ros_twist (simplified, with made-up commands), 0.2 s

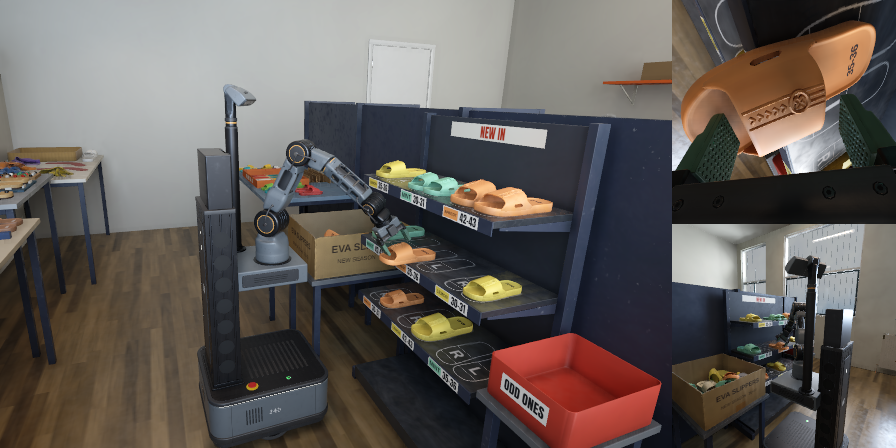R 466 -314 846, 52 -14 -85, 85 1 52, 90. Base. Camera -403 -1671 1375, 39 88 -27, 92 -40 3

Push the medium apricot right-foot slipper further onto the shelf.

twist: {linear: {x: -0.009, y: 0.001, z: 0.040}, angular: {x: 0.26, y: -0.81, z: 0.14}}
gripper: {position: 0.090}
cmd_vel: {linear: {x: 0.000, y: 0.000}, angular: {z: 0.00}}
